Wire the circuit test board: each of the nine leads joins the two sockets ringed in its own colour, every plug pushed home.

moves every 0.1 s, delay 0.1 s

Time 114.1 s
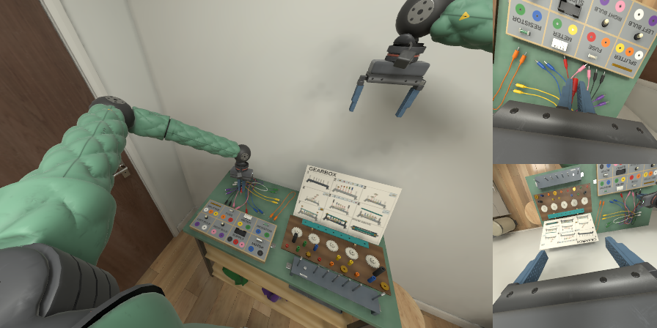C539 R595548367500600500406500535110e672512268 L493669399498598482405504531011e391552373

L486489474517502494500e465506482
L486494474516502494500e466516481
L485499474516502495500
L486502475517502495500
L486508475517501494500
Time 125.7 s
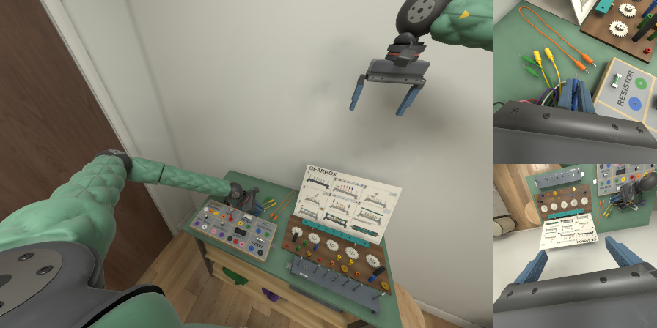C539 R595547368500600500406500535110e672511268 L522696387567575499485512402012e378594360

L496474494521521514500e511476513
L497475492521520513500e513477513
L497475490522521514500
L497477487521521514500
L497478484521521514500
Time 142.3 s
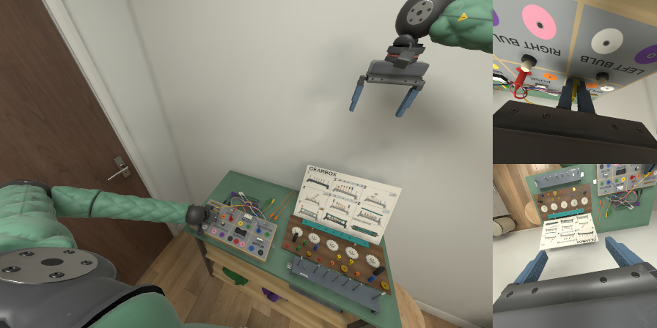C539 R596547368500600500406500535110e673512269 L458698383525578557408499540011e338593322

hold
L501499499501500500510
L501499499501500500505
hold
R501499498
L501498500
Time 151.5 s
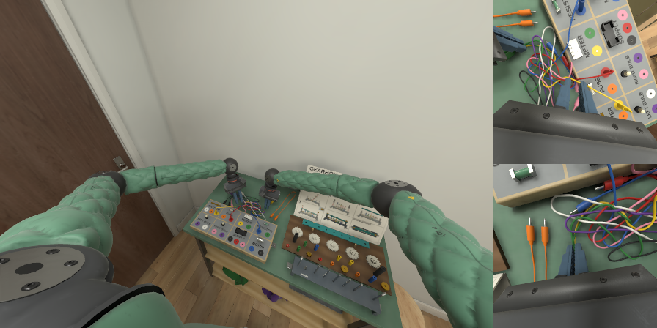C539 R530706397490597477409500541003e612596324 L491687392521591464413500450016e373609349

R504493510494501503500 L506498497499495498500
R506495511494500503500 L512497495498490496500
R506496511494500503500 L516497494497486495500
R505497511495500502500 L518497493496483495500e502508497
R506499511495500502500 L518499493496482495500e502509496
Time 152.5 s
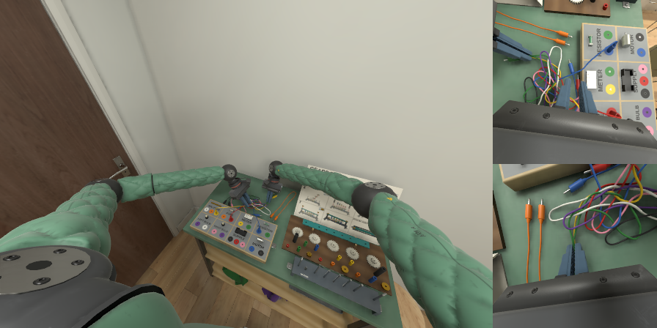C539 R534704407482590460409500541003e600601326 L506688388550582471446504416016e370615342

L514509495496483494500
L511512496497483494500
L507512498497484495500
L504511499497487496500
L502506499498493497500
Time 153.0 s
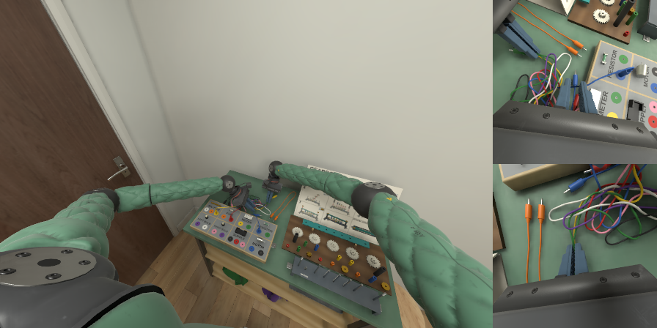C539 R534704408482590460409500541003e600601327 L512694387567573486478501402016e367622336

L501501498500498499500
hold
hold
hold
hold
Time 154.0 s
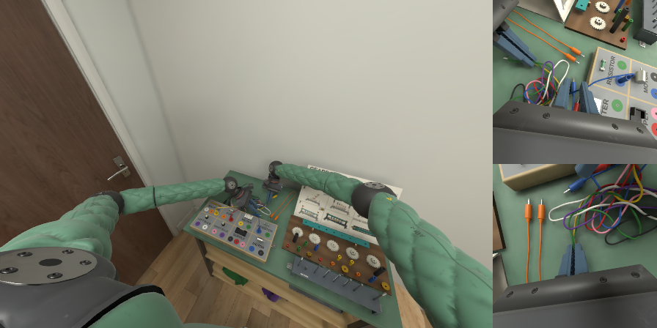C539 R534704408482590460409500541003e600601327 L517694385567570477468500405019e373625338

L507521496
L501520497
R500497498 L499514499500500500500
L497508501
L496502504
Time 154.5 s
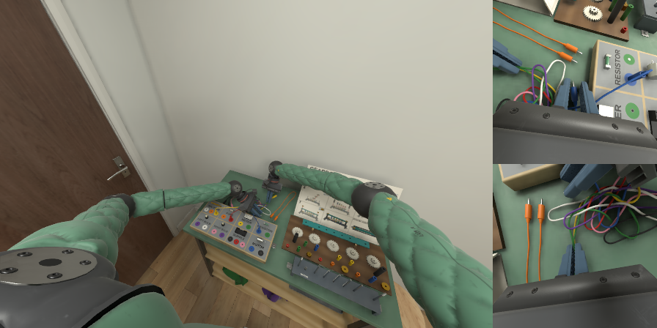C539 R534704407482590460409500541003e600601327 L521704383566569471460500409019e379630338

L494500504
L494500503
L496500502
L498500501501500500481
hold
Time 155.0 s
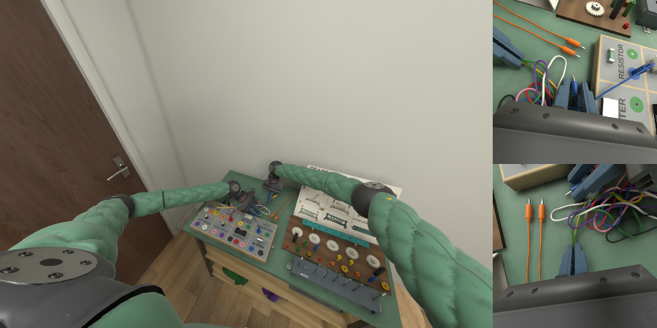C539 R534704408482590460409500541003e599601327 L519705385566569471460500408020e378630338

hold
L500500500500500501500
hold
hold
hold
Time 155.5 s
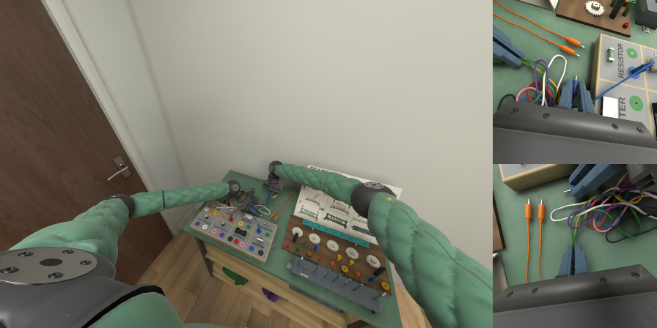C539 R534704408482590460409500541003e599602327 L518705385566569470459499409011e378630338

hold
L500498499500500500500
hold
hold
hold
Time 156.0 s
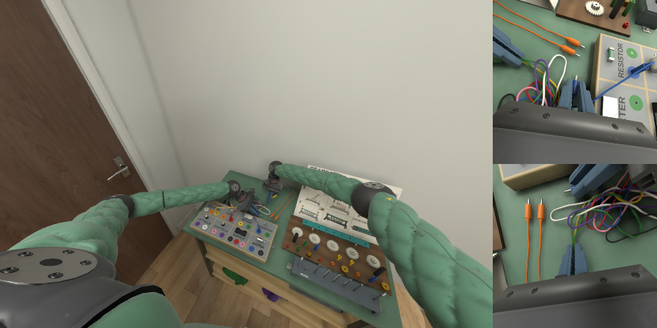C539 R534704408482590460409500541003e599601327 L518705385566569470459499409011e378630338

L501498498500500500510
L501498498500500500504
hold
hold
L500499499
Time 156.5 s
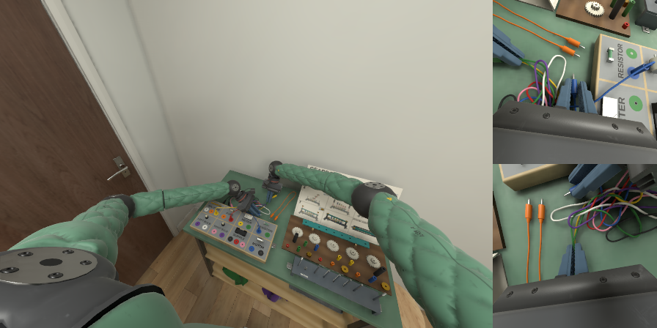C539 R534704408482590460409500541003e600601327 L518705385566569470459499409015e378630338

L498499500501500500500
L497500501
L497500501
hold
hold
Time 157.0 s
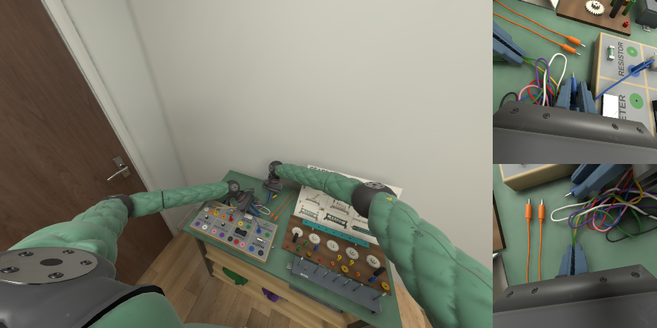C539 R534704408482590460409500541003e600601327 L517705386566569471459500409015e377630338

L500500499500500501485
hold
hold
hold
hold
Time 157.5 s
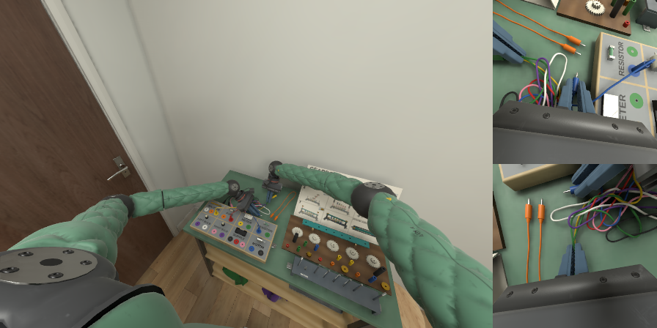C539 R534704408482590460409500541003e599601327 L517705386566569471460500409011e378630338

hold
L500498499
L500488499
L500476498501501500500
L500469497501506500500
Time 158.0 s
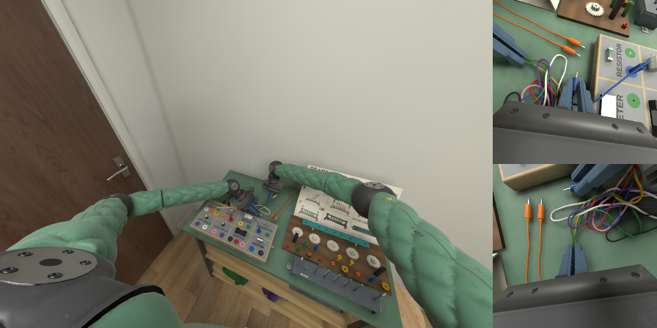C539 R534704408482590460409500541003e600601327 L517702386566570471459500409011e377629338

L500469496500512500500
L500469495500516500500
L499471493500517500500
L498473490500518501500
L497476485500518501500
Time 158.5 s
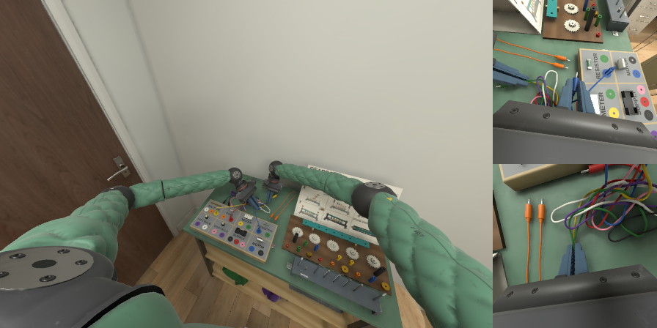C539 R534704408482590460409500541003e600601327 L517686383556570456438500421011e378624343

L496480481500518500500
L494484476500518500500e510495510
L494488474500518500500
L494491473500518501500
L494495473500518501500
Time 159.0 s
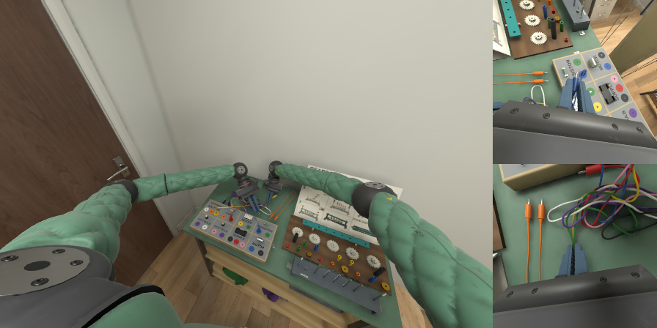C539 R534704407482590460409500541003e600601327 L513678371536570439414500450011e381619348

L494496473501518500500
L494498471500518500500
L495499472500518501500
R500498497 L495499472500518501500
R499498495 L495499472500517501500
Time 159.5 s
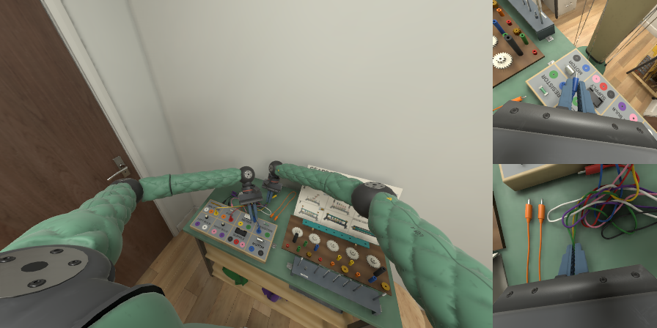C539 R534704407482590460409500541003e600601327 L510677358516571431402500478011e384620350

R498498492 L495501465500513500500
R497498490 L496502460500508500500e500503498
R496498490 L495503455
R496498490 L497503455
R498499492 L498505460
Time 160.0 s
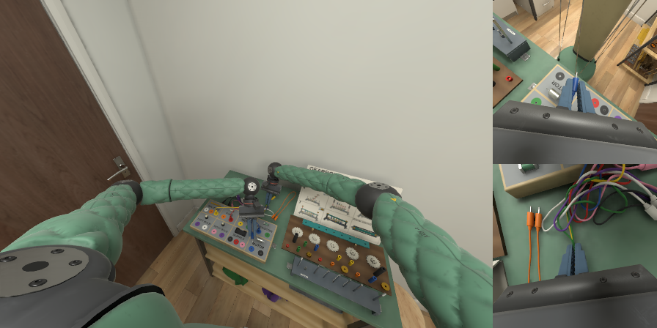C539 R532704404483590460409500541003e602601326 L507679338503571430400500495011e384621349

R499499494 L500504468
L501502481
R500499498
hold
hold
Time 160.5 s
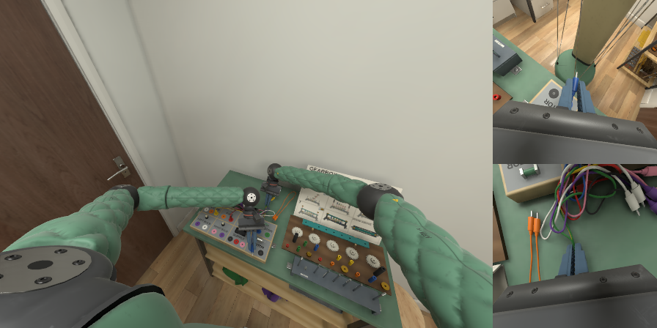C539 R531704402482590460409500541003e603601326 L507681327504571429400500495011e382624346

hold
hold
hold
hold
hold
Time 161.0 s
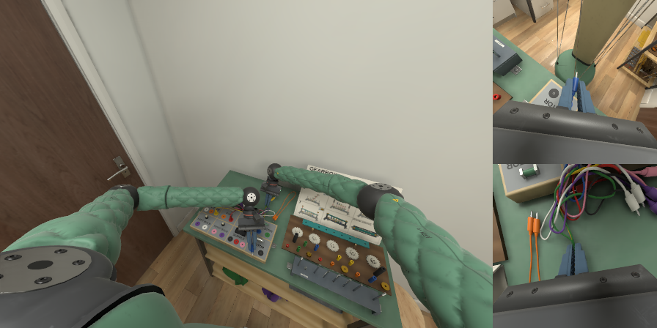C539 R531704402482590460409500541003e604601326 L507681327504571429400500495011e382624345

hold
hold
L500499499507502499500
L500499501514503497500
L500498502519504496500
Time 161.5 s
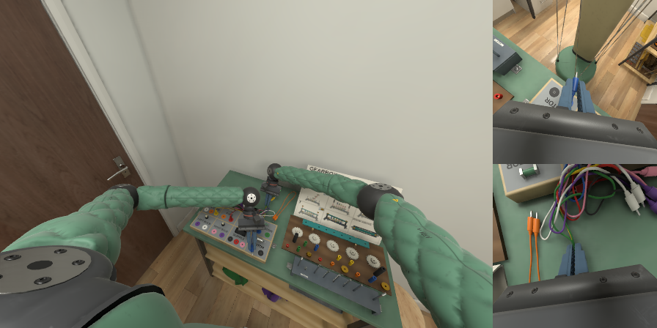C539 R531704402482590460409500541003e604601325 L507681327503575434400502497011e382624345

L501499502523506496500
L501500503525506496500
L500500505526506495500
L500501505525506495500
L500501504525506496500
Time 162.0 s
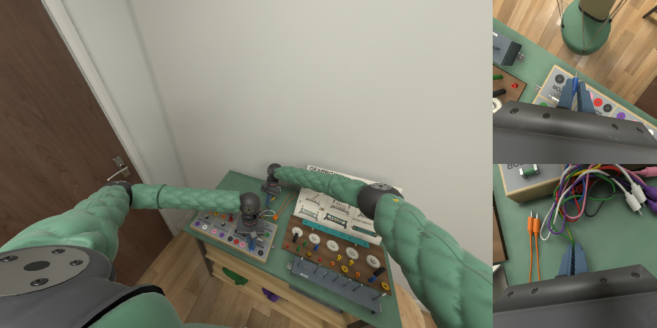C539 R531704402482590460409500541003e603601326 L507681330506597477401509511011e378620346

L500502504525506496500e497498500
L501502504526506495500
L501502504525506495500
L500503504526506495500
L500504503526506495500
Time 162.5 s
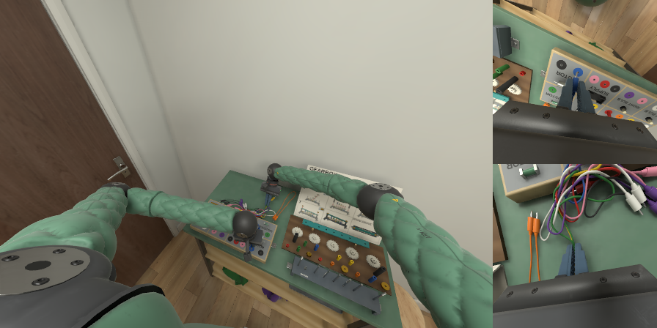C539 R531704402482590460409500541003e604601326 L507683333514597518404509525011e377620345

L501504503526506495500e496508491
L501504502526506495500e496508491
L501505502524506496500
L500506501520505497500
L500508500514503497500
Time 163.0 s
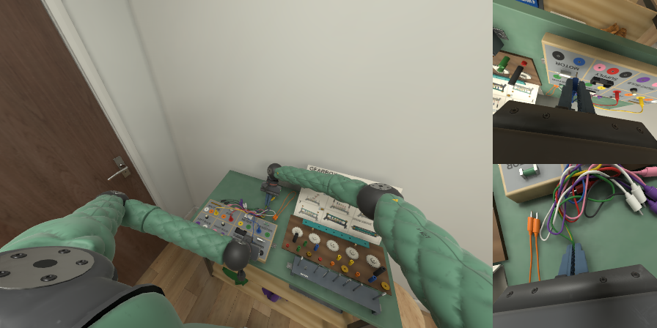C539 R532704402482590460409500541003e604601326 L507686335526578557408502539011e374626339

L501508499507502498500
L501508498
L500506499
L500503499
hold
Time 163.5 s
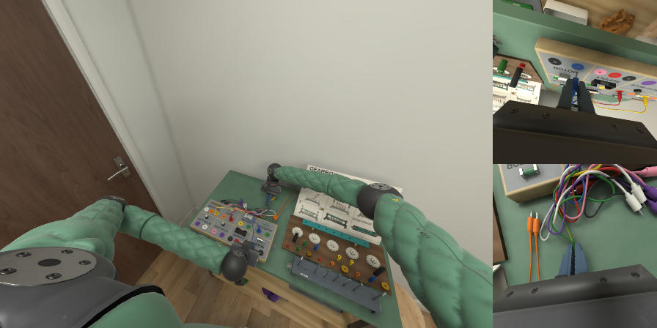C539 R532704402482590460409500541003e603601326 L507690335529572563409500541011e373629336

L501499499
hold
hold
L500499498501500500500
hold
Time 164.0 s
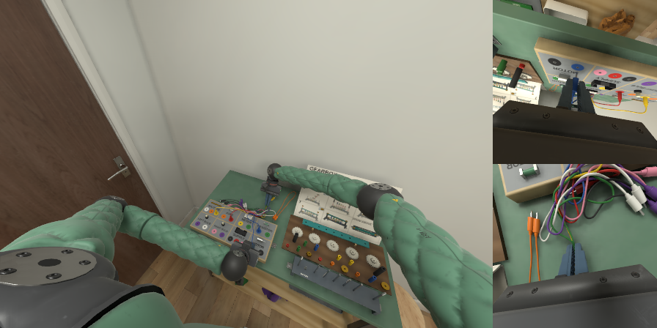C539 R532704402482590460409500541003e604601326 L507690336529572563409500541011e373629335

hold
L501502498
L501506498e503499503
L501507498
L501506498
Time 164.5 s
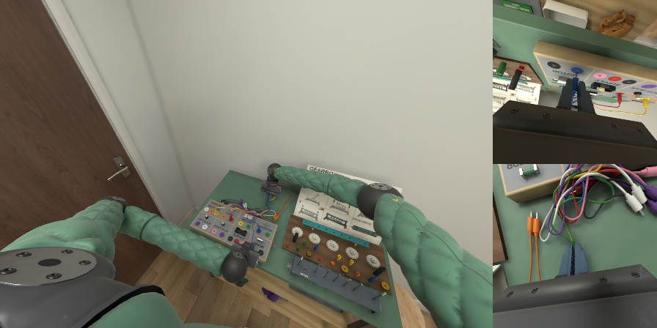C539 R532704402482590460409500541003e604601326 L507692335529571564409500541011e374629335

L500508498
L500510498
L500511498
L500511498
L500510498498500501500
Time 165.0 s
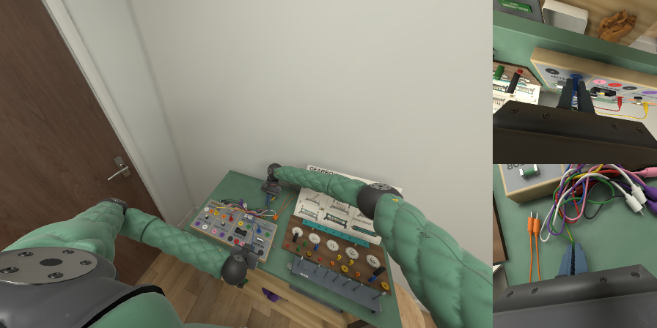C539 R532704403482590460409500541003e603602327 L507696336529570565409500541011e374631334

L500507498
hold
hold
hold
hold
